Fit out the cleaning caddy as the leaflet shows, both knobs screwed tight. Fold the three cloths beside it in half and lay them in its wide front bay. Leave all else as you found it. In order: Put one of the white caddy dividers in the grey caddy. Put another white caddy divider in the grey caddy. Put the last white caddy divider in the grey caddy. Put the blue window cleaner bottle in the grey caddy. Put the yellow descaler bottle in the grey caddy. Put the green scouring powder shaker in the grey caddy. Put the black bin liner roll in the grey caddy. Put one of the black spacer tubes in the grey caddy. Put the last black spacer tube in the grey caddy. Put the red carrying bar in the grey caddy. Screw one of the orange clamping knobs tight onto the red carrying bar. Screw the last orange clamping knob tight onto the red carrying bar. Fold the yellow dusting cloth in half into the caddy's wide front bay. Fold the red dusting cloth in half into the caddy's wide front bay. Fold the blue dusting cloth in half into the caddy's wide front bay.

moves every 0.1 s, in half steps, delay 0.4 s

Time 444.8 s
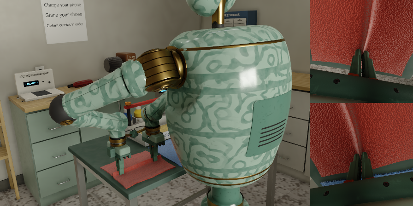C516 R485652547500600500442500581004e541561576 L452653520500600500558500419004e421564464

hold
hold
L500502500
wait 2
R500502502 L498500500
R500490502 L498490500
R500476502 L500478500
R500462500 L502464500
R502452500 L502452500
R502446500 L502448500
R500446500500500498500 L500448498
R500448500 L500448498
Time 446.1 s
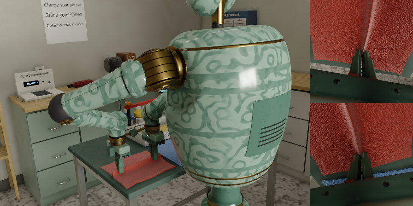C516 R485650548499600500442500581004e542559576 L452651521500600500558500418004e421563463

R500448500 L500448500
R500448500 L500450500
R500448500 L502450502
R502450502 L502450502
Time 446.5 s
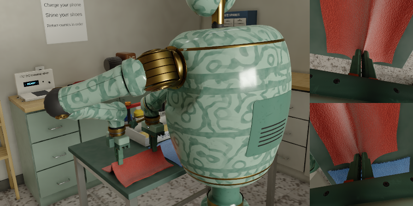C516 R485640548499600500442499581004e542552579 L452640520500600500558500419004e419558462

R503450504 L501450504
R504454509 L502454510
R503458518 L505458517
R505466526 L507466525
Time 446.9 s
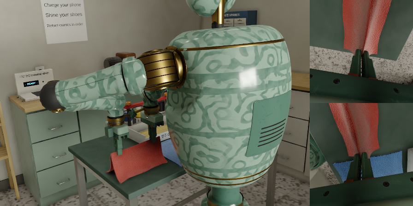C516 R485629548500600500442500581004e542544581 L452630520500600500558500418004e417552461

R506472531 L506472533
R509476539 L508476541
R510480545 L510480545
R511484547 L511484549
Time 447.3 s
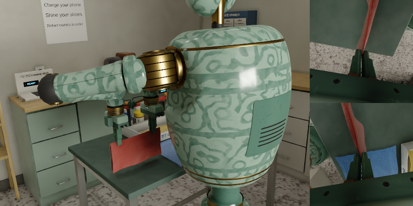C516 R486619550500600500442500581004e545538584 L452620523500600500558500418004e416547462

R511486549 L511486549
R511486549 L509486549
R511486549 L509486549
R509486547 L509486547
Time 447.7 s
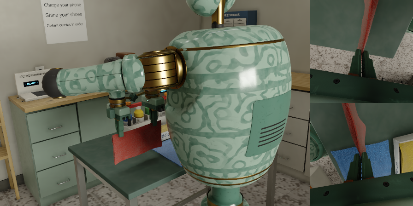C516 R488614558500600500442500581004e549534587 L454615531500600500558500418004e418544470

R509486547 L509486547
R511486547 L511486547
R511486547 L511488547
R511486547 L511486549
